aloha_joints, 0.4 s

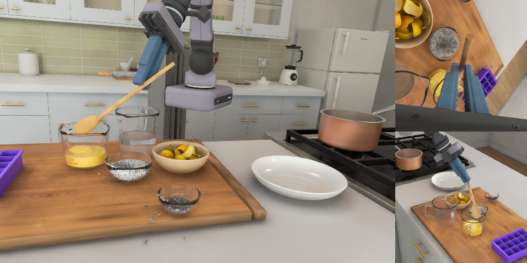R joints 70 21 89 -18 37 123, 214 -569 222, 2 -58 -81, -5 -81 58, 10. Torso joints 847. Camera 630 -1089 303, -44 85 -27, 88 48 6
[1.222, 0.366, 1.550, -0.309, 0.648, 2.153, 0.08, 0.847]

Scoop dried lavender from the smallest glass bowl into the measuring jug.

[1.287, 0.302, 1.600, -0.140, 0.581, 2.069, 0.00, 0.847]
